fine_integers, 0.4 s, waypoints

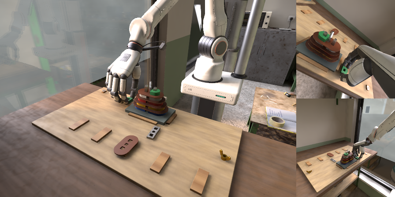R 523 -218 33, 0 0 -100, 100 -4 0, 31, tips 22 42 176, 30 93 178, 6 95 178, -18 91 173, -40 94 155. Base. Camera 1054 184 380, -77 -44 -47, -51 86 1
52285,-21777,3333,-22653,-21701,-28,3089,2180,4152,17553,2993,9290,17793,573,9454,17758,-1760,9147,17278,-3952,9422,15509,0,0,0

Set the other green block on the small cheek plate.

52281,-21772,3337,-22651,-21702,-28,2874,2126,4394,17630,2961,9003,17700,573,9297,17724,-1760,8747,17278,-3947,9189,15508,-1,-12,0
